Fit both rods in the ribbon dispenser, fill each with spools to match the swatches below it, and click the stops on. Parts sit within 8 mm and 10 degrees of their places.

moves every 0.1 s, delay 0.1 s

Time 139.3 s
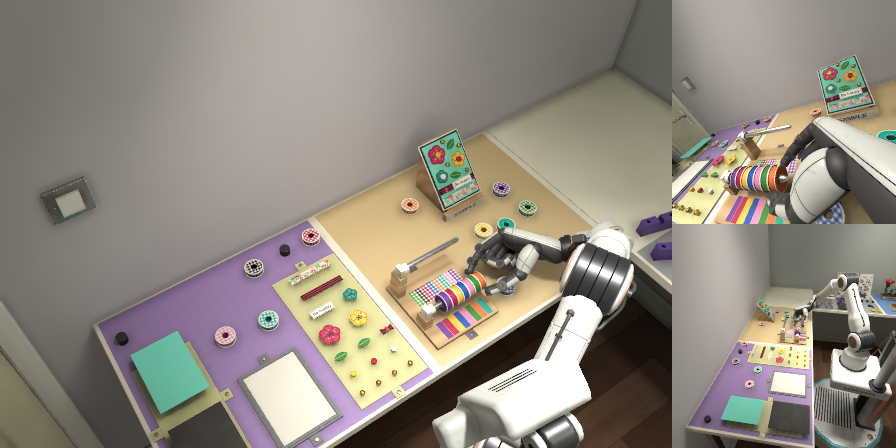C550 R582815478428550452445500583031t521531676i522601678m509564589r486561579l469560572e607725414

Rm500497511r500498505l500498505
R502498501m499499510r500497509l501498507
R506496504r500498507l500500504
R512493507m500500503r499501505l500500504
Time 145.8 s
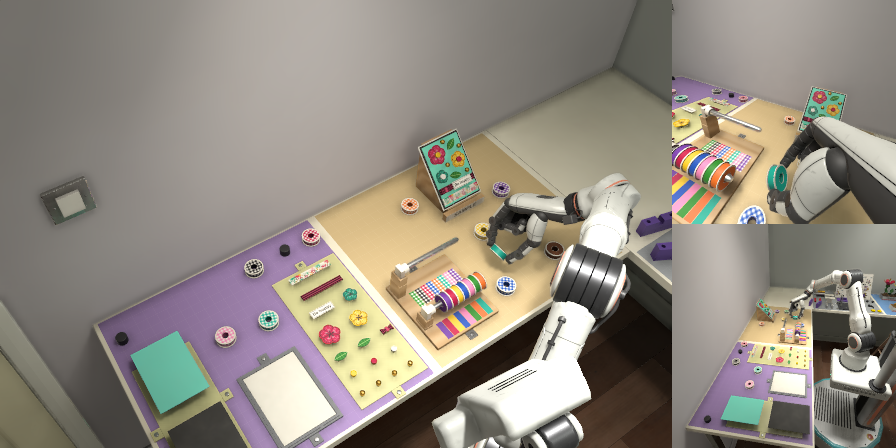C550 R596812496460588474440496580024t521535676i521597678m509564589r485561580l469560572e600718408

R494505481487502515500
R495507483487502515500
R496507485488502515500
R496507487488502514500
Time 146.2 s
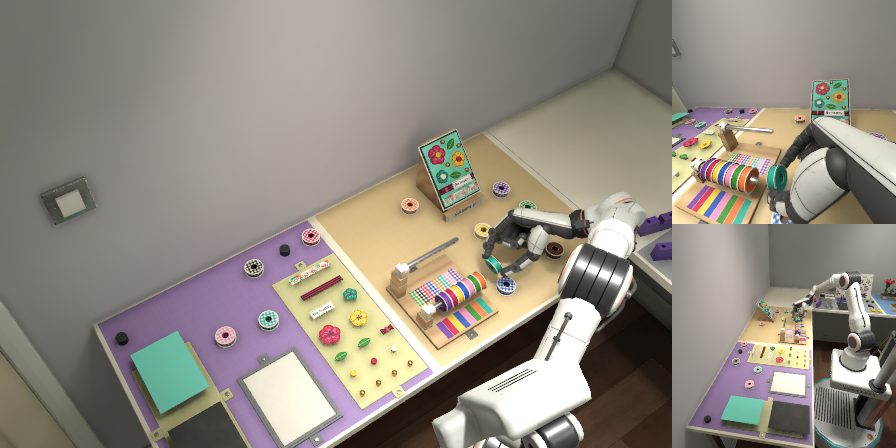C550 R593813487441571461443498582024t521535676i521597678m509564589r485561580l469560572e605723411

R496507490489501513500
R497506493492501510500
R498503496495500506500
hold
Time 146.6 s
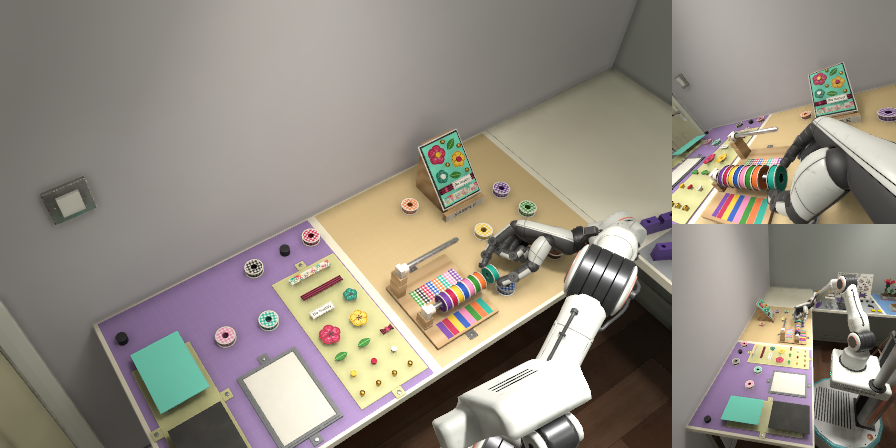C550 R591815483428552454446500584024t521535676i521597678m509564589r485561580l469560572e610729416

hold
R498499499
R495499498
R492499497500499500500
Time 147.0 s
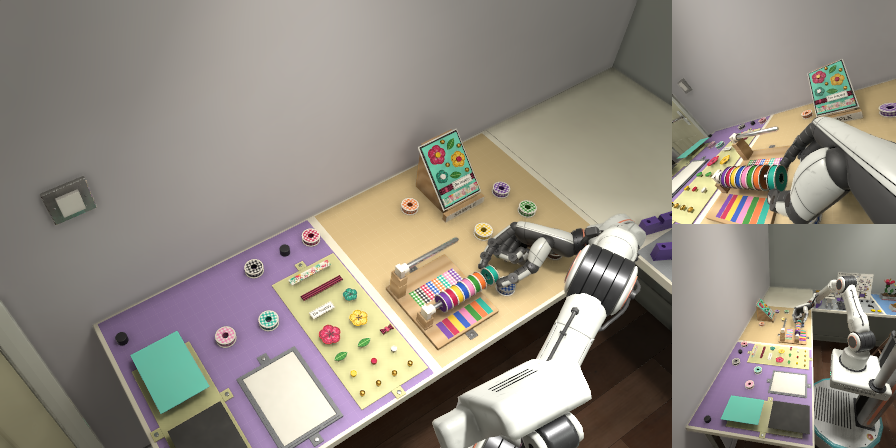C550 R590816483428550452445500584024t521535676i521597678m509564589r485561580l469559572e610730416

R490499495
R488499492
R486499490
R486499490t500508499i501493499
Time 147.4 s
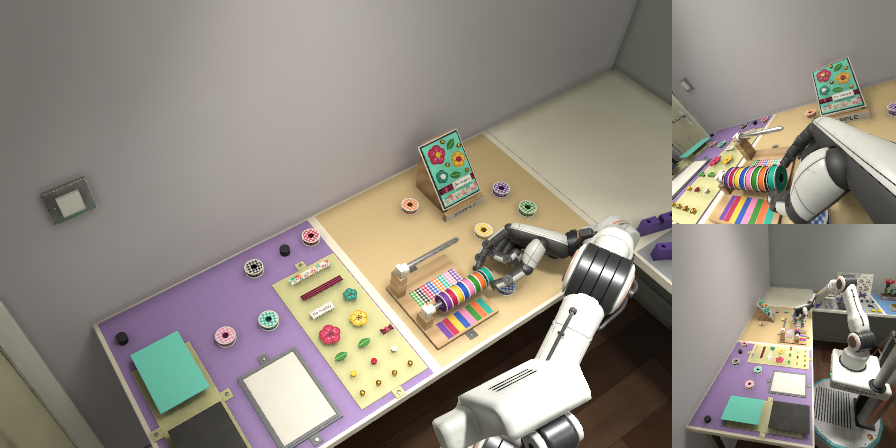C550 R586815481428550452444500583024t521535676i521597678m509564589r485561580l469559572e608728416

R489499492t500503500i500498500
R493500495t500499500i500501500
Rt500498500i500501500
R499499499t500498500i500501500
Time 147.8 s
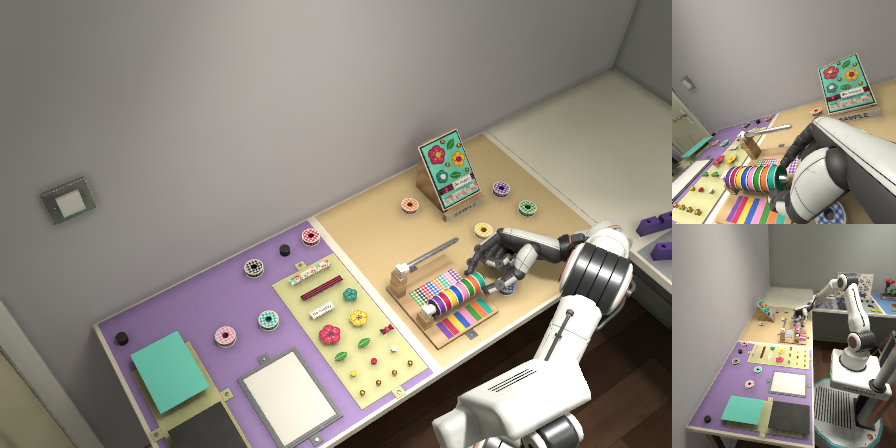C550 R582816478428550452444500583025t521534677i521598678m509564589r485561580l469559572e606725414

Rt500498500i500502500
Rt500496500i500505500m500499503r500499502l500499502
Rm500499508r501496505l500500504
R502498501m500497511r500497509l500498505
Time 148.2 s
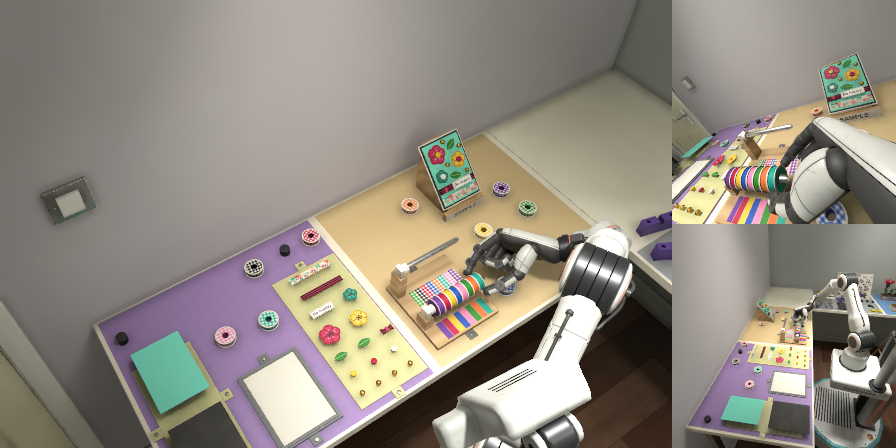C550 R581816478428550452444500583029t521531677i521601678m509564590r485561580l469559573e606725414

R507496504m500498510r500499506l501497508
R512493507m500500508r500500504
R517491511m500500503r500500503l501500504
R520490516503500497500m500501503r500500503l501500503
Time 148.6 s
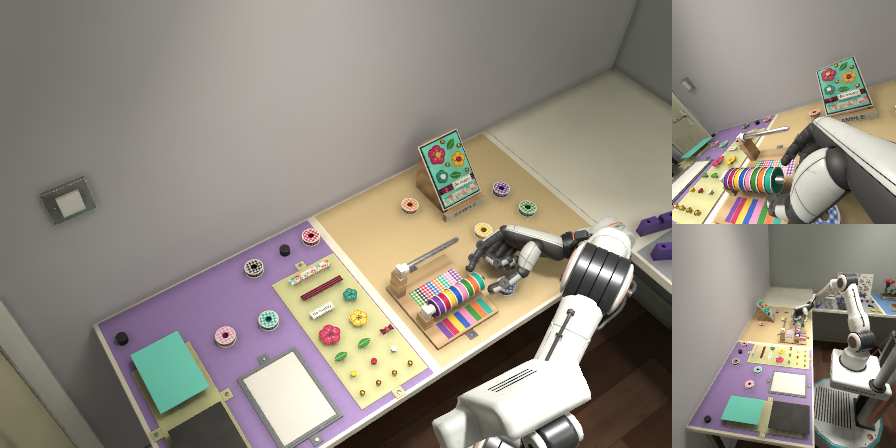C550 R585814480428550452444500583032t521529677i521604678m509561602r486558588l469556581e607726414

R521491521506500492500r500500503
R520491526509500488500r500500503
R520493531510500485500
R520496534511500484500r500500502
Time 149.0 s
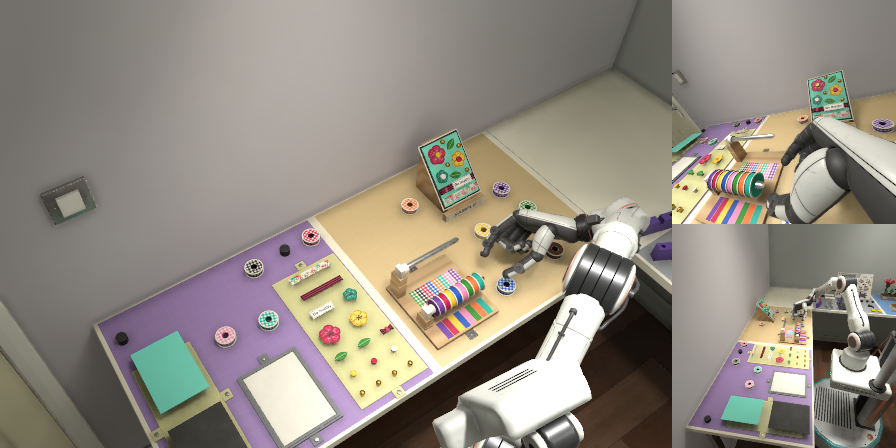C550 R594811489434560456444500583033t521529677i521604678m509562605r486557592l470556584e609728416

R521498537512500484500
R520499538512499484500
R520500540512500484500
R519502540512500484500
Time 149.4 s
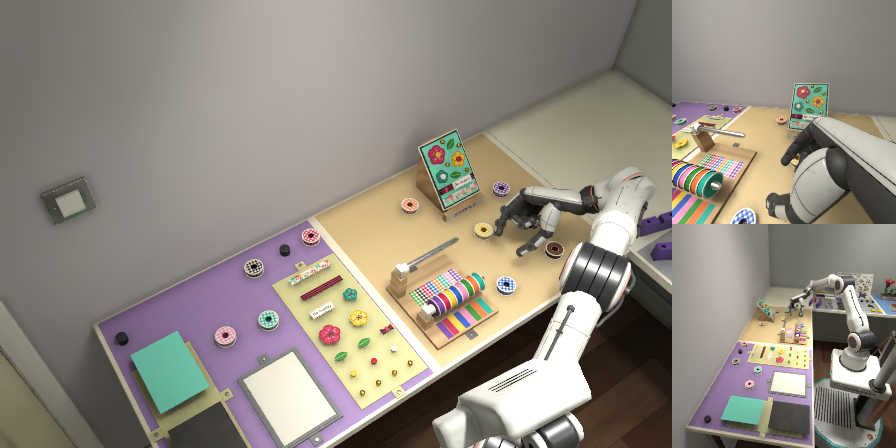C550 R605811506451580466443500582033t521529677i521604678m509562605r486557594l470556584e608731419

R518502540512500483500
R516503539512500483500
R515503536513500484500
R514504533513500484500
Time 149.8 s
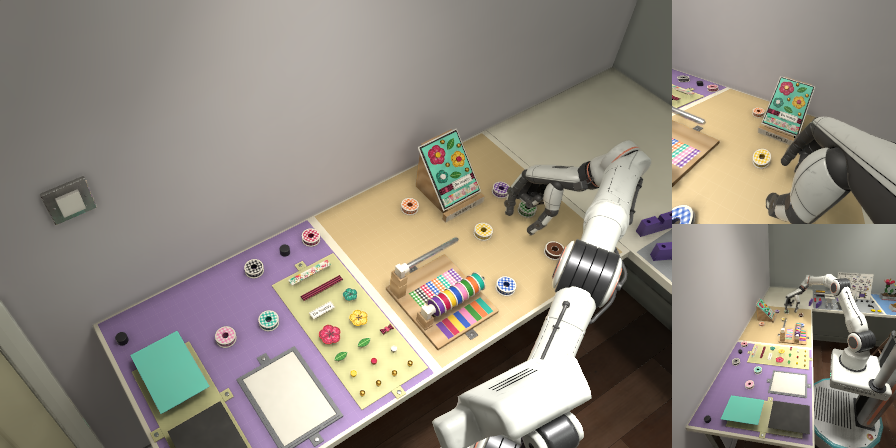C550 R614813524472594479443501582033t521529677i521604678m509562605r486557594l470556584e608736424

R513503531513500484500
R509503526513500483500
R506503521513500483500
R504501513511500486500
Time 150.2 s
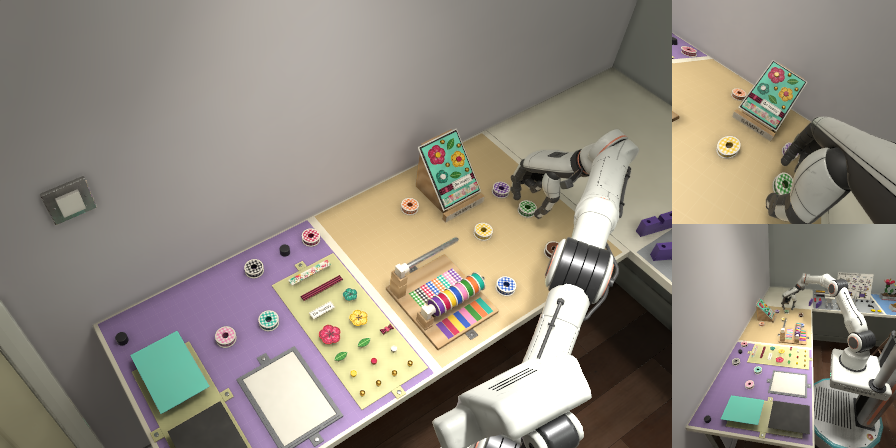C550 R621816538494600495442501582033t521529677i521604678m509562605r486557594l470556584e605736426

R502501507509500489500
R501501503506500493500
hold
R499499499501500499500
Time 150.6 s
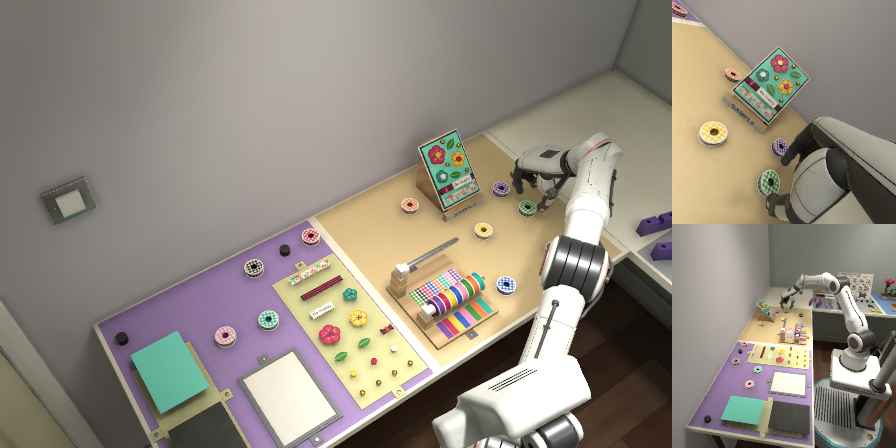C550 R624817543510599507442500582033t521529677i521604678m509562605r486557594l470556584e601731423

hold
hold
hold
R500505498
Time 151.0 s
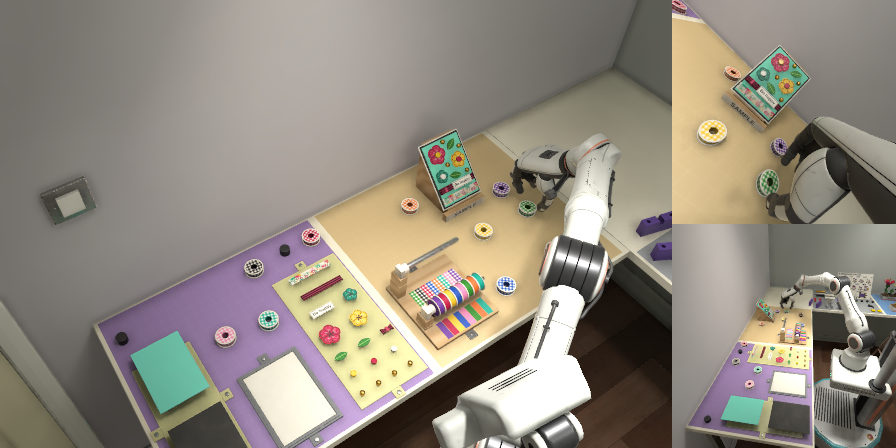C550 R624817543511599508442500582033t521529677i521604678m509562605r486557594l470556584e600730422

R500512497
R500516497
R500515498t500503500i500496500
R499512499t500506500i500493500
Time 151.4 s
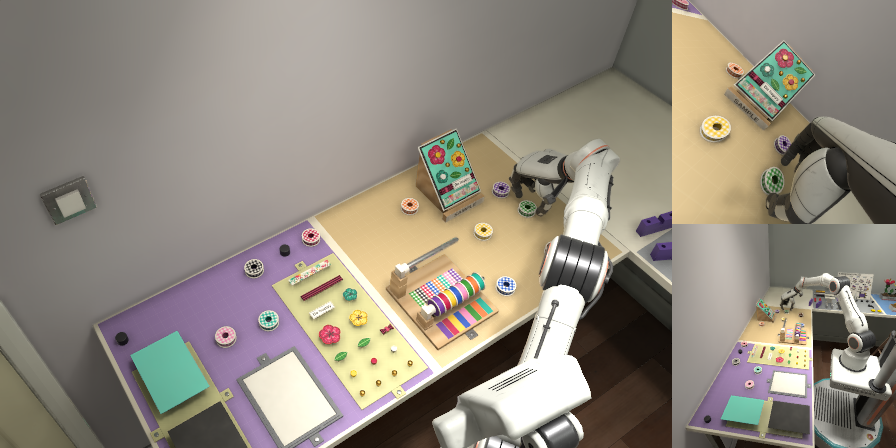C550 R624821543511599508442500581033t521529677i521604678m509562605r486557594l470556584e601731423

R499508499
R499503499t500505500i500493500
Rt500501499i500496499
Rt501505499i501493498m500500498r500500498l500500499
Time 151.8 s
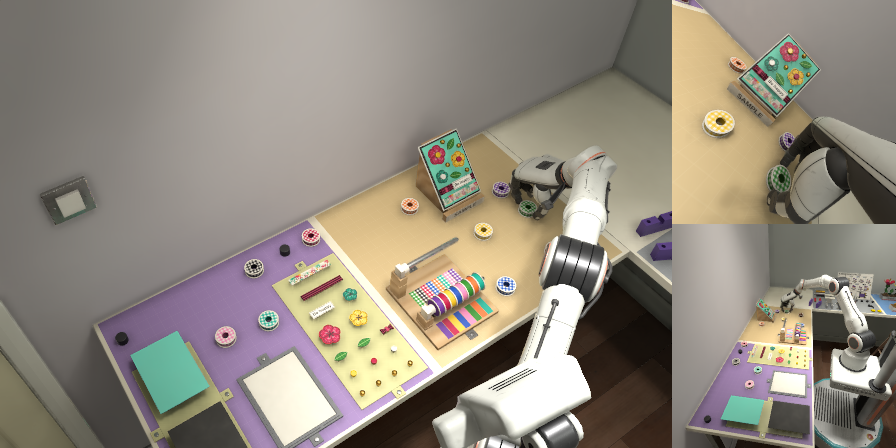C550 R624826543511599508442500581025t521534677i521598679m509562605r486557594l470556584e601732424

Rt501509498i501490497m500499495r500500496l501500496
R500498499t501511498r500500496
R500493499m500500495r500500496l501501496
R499487498m500500495r500500496l501501496
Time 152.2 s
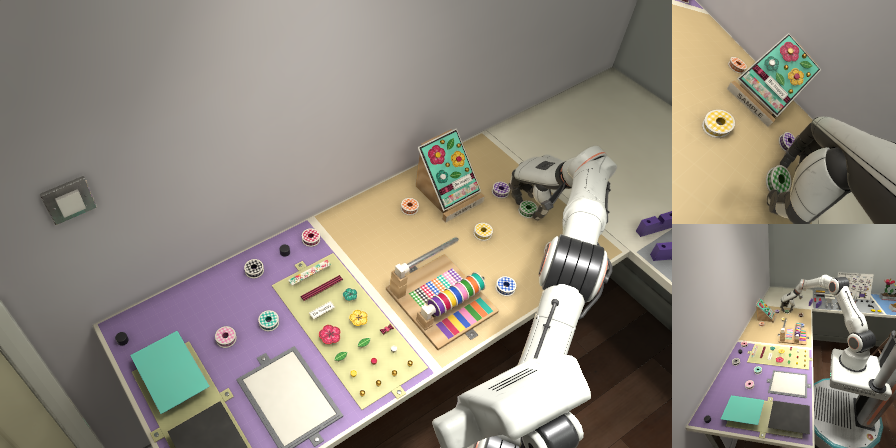C550 R624825543511599508442500581024t521534676i521596678m509561600r486557590l470556581e601732424

R497485497497500505500r500500496
R495486495493500510500i501491498m500500496r500501496l500501497
R493489492490501513500m500500496r500501496l500501497
R490489489490501515500
